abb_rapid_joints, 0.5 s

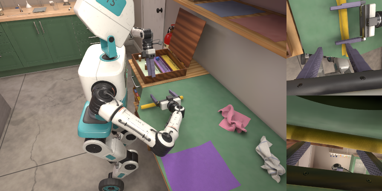R joints 65 31 -95 93 -27 39 -98, 363 113 34, -27 93 -25, -96 -28 -1, 128. L joints 85 75 -61 142 110 -81 85, 300 169 159, 12 -40 -91, 25 -87 42, 64. Torso joints 281. Base. Camera 215 -790 812, 2 75 -66, 100 -4 -1
T_ROB_R: MoveAbsJ [65.2,30.7,-94.6,92.8,-26.9,38.6,-97.6], vmax, fine, tool0;
T_ROB_R: g_MoveTo 128.0;
T_ROB_L: MoveAbsJ [84.9,74.6,-61.0,141.6,110.4,-80.9,85.4], vmax, fine, tool0;
T_ROB_L: g_MoveTo 63.6;
Set_torso [280.9];
Set_base [0.0,0.0,0.0];

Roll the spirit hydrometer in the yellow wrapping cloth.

T_ROB_R: MoveAbsJ [64.2,35.7,-92.6,92.0,-26.4,44.5,-99.7], vmax, fine, tool0;
T_ROB_L: MoveAbsJ [84.9,74.6,-61.0,141.7,110.3,-80.9,85.4], vmax, fine, tool0;
Set_base [-0.1,0.0,0.0];
